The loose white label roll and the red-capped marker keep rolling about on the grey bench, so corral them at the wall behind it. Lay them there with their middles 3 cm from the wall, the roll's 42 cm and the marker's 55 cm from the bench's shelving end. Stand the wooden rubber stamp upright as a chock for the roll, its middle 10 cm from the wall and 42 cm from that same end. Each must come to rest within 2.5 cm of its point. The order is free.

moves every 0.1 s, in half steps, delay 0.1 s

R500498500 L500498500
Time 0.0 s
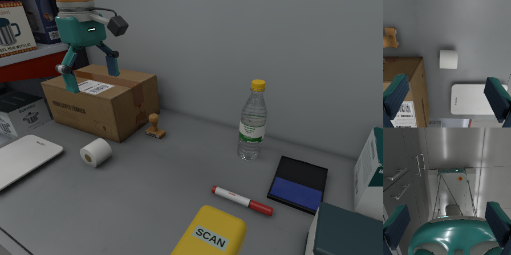C532 R472542202500600500450500413096e401491192 L448547370500600500450500413096e411476309

L490508501
L478524503500500498493
L462542505497498496500
L450560507497498494491
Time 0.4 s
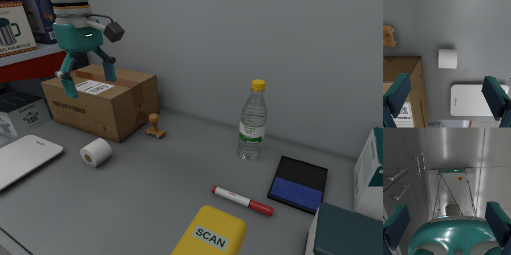C532 R472542202500600500450500413096e401491192 L445551370501600500450500413089e411476309

L445570514497498492500
L444574520497498492500
L451572525497498494500
L460566530497498496500
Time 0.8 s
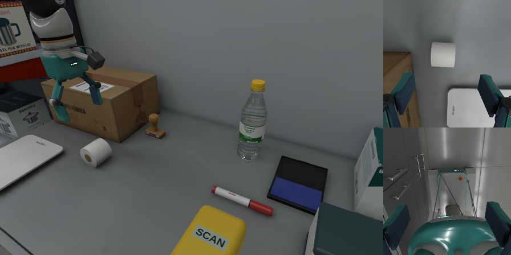C532 R472542202500600500450500413096e401491192 L434566373506600497452500412082e413477311

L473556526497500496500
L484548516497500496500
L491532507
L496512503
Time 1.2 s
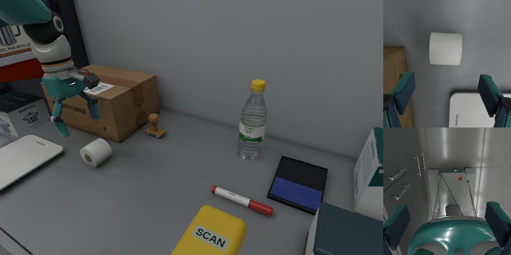C532 R472542202500600500450500413096e401491192 L429579378509599494452499412082e415481321

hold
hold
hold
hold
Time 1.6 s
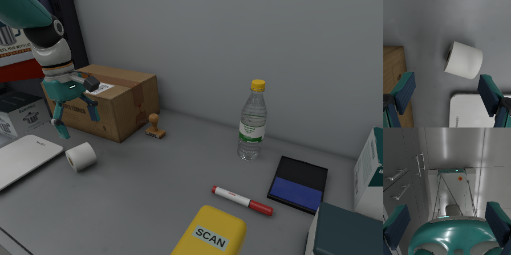C532 R472542202500600500450500413096e401491192 L428579378509599495452500412082e415482322

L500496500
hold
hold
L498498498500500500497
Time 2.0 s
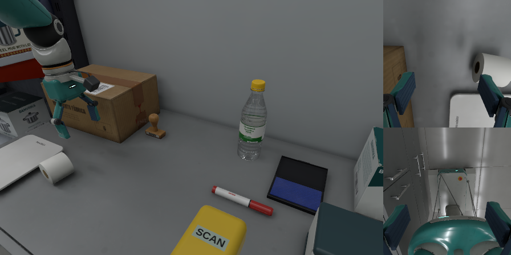C532 R472542202500600500450500413096e401491192 L428579378509599495452500412082e415481322

L485500482500504500500
L468506462500508500488
L452514444500512500500
L447522435500516500494
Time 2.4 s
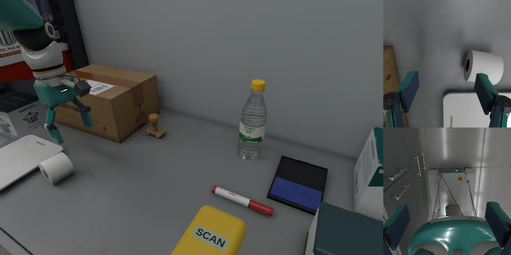C532 R472542202500600500450500413096e401491192 L424580373509599495449500414070e414480319

L453536440500516500500
L467548454500512500500
L484558474500508500500
L499562490
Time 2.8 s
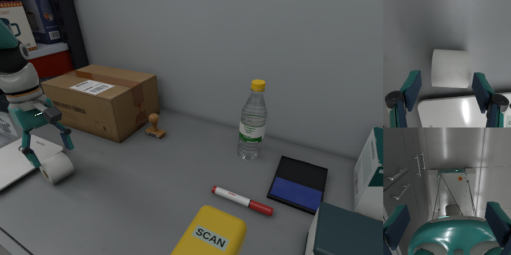C532 R472542202500600500450500413096e401491192 L415589361509599494440500420069e414479315

L503552495500502502500
L504534497
L502516498500500500500
hold
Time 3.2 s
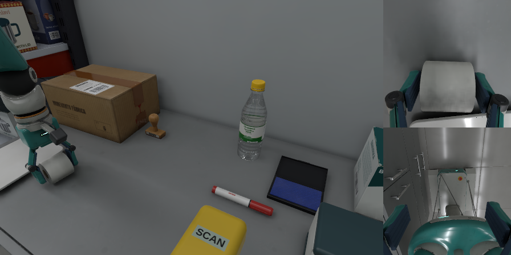C532 R472542202500600500450500413096e401491192 L416600360508599494439500421069e414482323

hold
L498496502500500500478
hold
L500498500
hold
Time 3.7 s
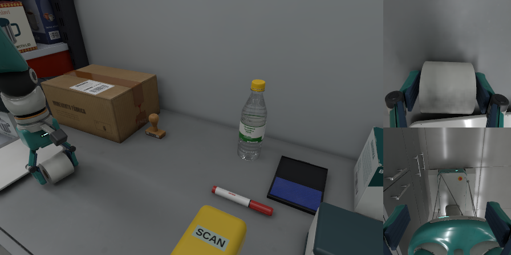C532 R472542202500600500450500413096e401491192 L416600360508599494439500421068e414482323

hold
hold
L500496500
L500484502
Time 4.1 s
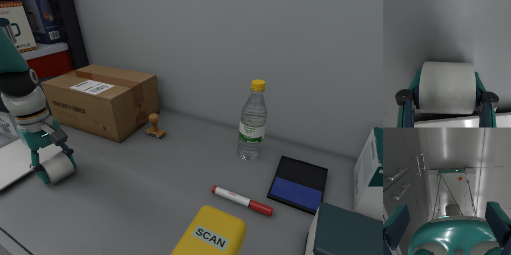C532 R472542202500600500450500413096e401491192 L416600360508599494439500421053e414482323

L503470504
L509456507
L514452512
L510468511
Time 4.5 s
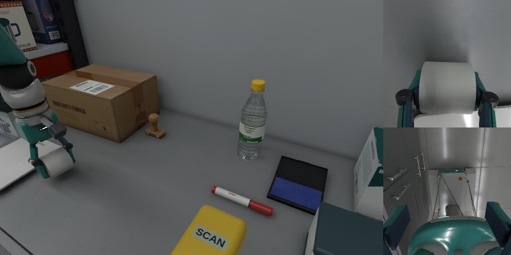C532 R472542202500600500450500413096e401491192 L417595361508599494439500420053e414480319

L503488504
hold
hold
L523492507500488498500
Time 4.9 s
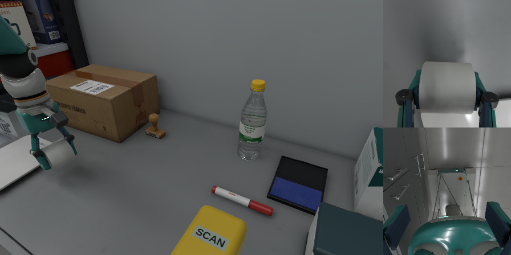C532 R472542202500600500450500413096e401491192 L418591362508599494439500421053e414479317

L549484517501476496500
L566478523501468496500
L572476526501464494500
L575474530501462494500
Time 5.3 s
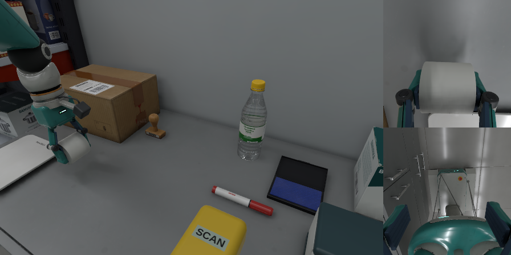C532 R472542202500600500450500413096e401491192 L429588366511599496455502411053e414479317

L575474532501460494500
L573474532503460492500
L571472534503462492500
L568470539501462494500
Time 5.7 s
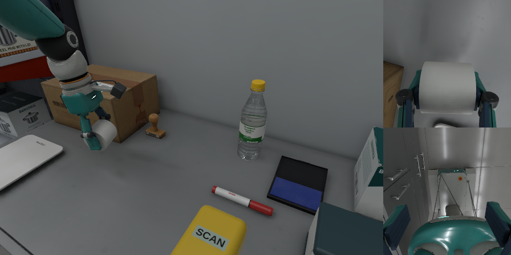C532 R472542202500600500450500413096e401491192 L445583372516599502482505402053e415480318

L567472543501460494500
L563472548503460494500
L560472552503462494500
L556474557501462494500
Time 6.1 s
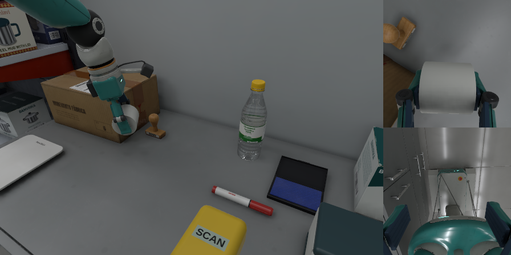C532 R472542202500600500450500413096e401491192 L459577382519598508511506401053e418483322

L555476559501460492500
L555480561503460494500
L553486563503462494500
L551494564503462494500
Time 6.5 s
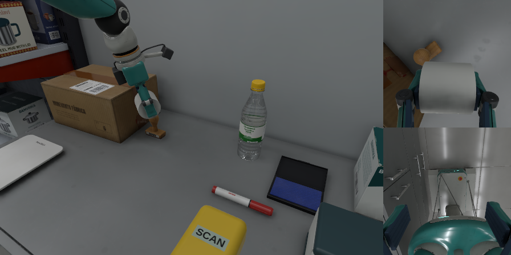C532 R472542202500600500450500413096e401491192 L471573395519597515540506408053e423488329

L550502566503462494500
L546512566503462494500
L542524567503460494500
L537536563503460494500
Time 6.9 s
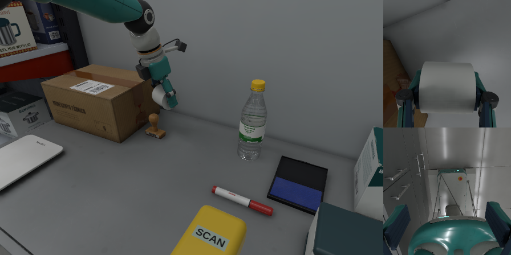C532 R472542202500600500450500413096e401491192 L482575409518596522564505423053e431497338

L533546560503462494500
L526552555503462494500
L521558550503462494500
L518560542503464494500
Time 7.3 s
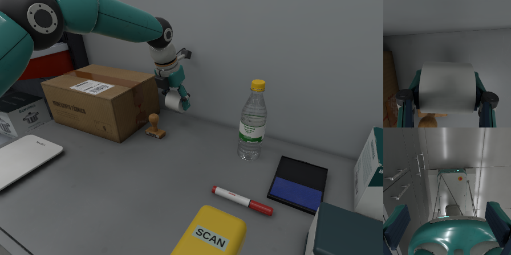C532 R472542202500600500450500413096e401491192 L489585422515595528584503445053e439512347

L517558536501468494500
L512546527501476496500
L506532517502484498500
L503518510
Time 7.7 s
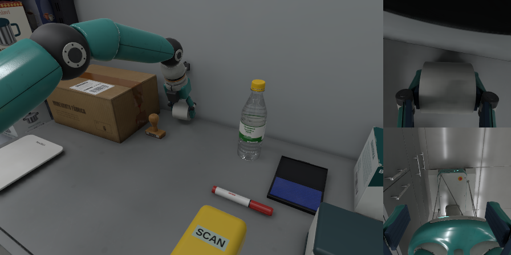C532 R472542202500600500450500413096e401491192 L492597428512594531593500464053e444526353

L503512506500498500514
hold
hold
hold
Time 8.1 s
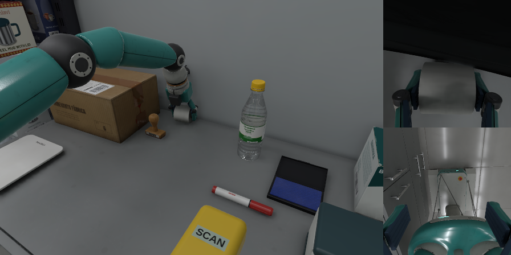C532 R472542202500600500450500413096e401491192 L493600430511594532594500466064e445530354

hold
hold
L497478492
L492454485
L487432476498500500500
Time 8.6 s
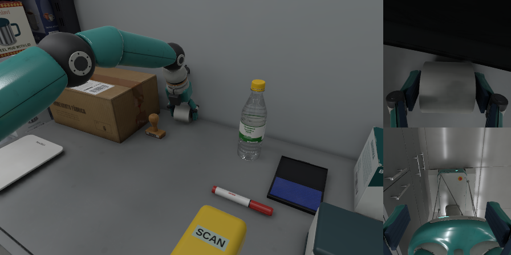C532 R472542202500600500450500413096e401491192 L492598429511594532594500466067e444529353

L479426467496502501495
L467428454492502503500
L452436442488502504491
L438448434488502504500
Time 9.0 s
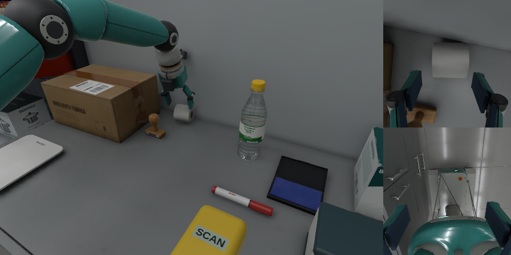C532 R472542202500600500450500413096e401491192 L488584422511595530594500465067e440514348

L434458432489502506500
L439468438489502506500
L446478447490502503500
L456494460492502503500
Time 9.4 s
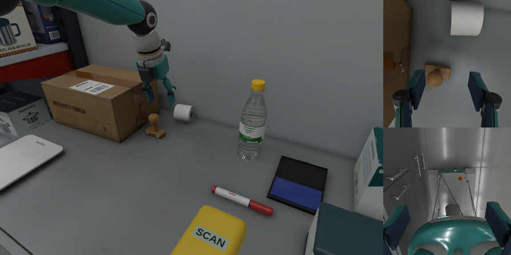C532 R472542202500600500450500413096e401491192 L475574408509597522593500464058e431497338

L468504474492502503500
L482506488
hold
hold
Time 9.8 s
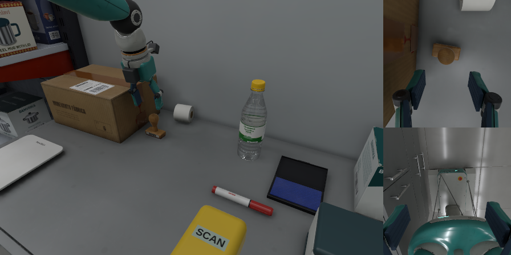C532 R472542202500600500450500413096e401491192 L468574402507598518593500463058e427493335

hold
L507522507500500500490
L512546516500500500487
L511564523
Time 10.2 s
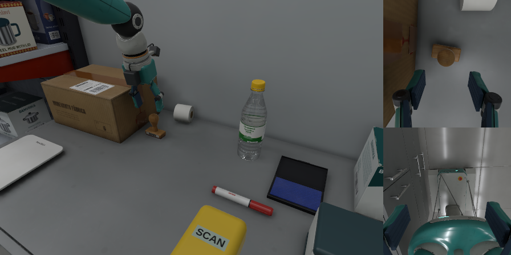C532 R472542201500600500450500413096e401491192 L469578403507598517593500463057e428494336

L504566526
L500554518
L501536510
L501518504
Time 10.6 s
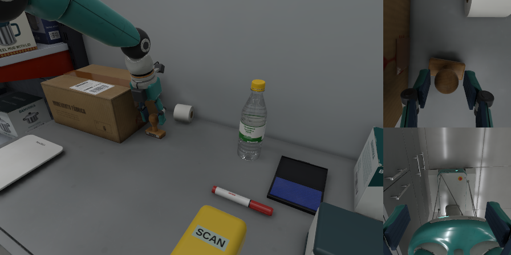C532 R472542202500600500450500413096e401491192 L470591407507598517593500463045e431501342

hold
hold
L500496498500500500477
hold
L500498500
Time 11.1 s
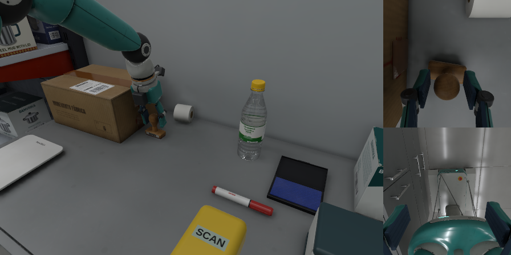C532 R472542202500600500450500413096e401491192 L470592407507598518593500463045e432502343

hold
hold
hold
L500496500
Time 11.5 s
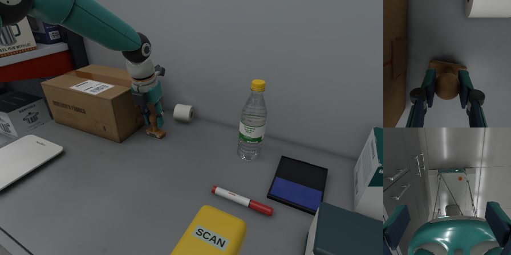C532 R472542202500600500450500413096e401491192 L470592407507598518593500463029e432502343

L500484502500500500492
L503470504
L509456507
L515452508
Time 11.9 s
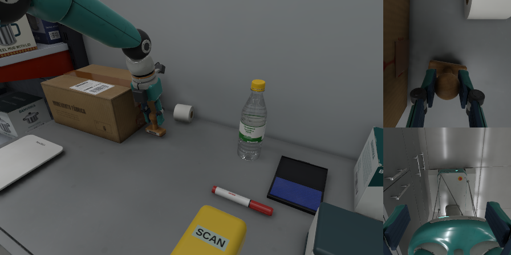C532 R472542202500600500450500413096e401491192 L470589408507598518593500463029e432501342

L511468507
hold
L500498502
hold
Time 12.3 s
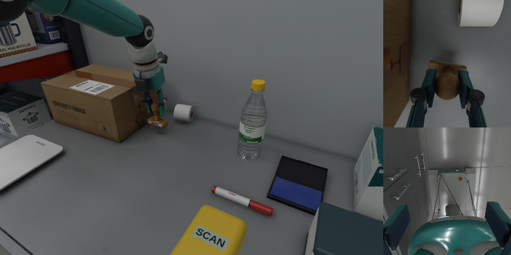C532 R472542202500600500450500413096e401491192 L473583409507598518593500463029e432501342

hold
L518506514
L538512527
L549520534
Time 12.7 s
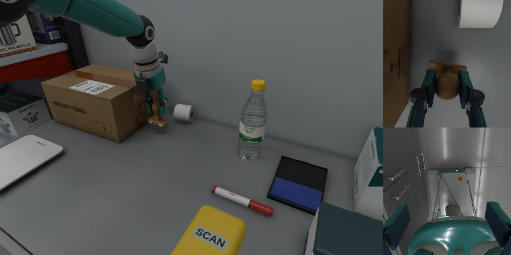C532 R472542201500600500450500413096e401491192 L474584410507598518593500463029e433503343

L549524532
L531524522
L514522510
L505518503
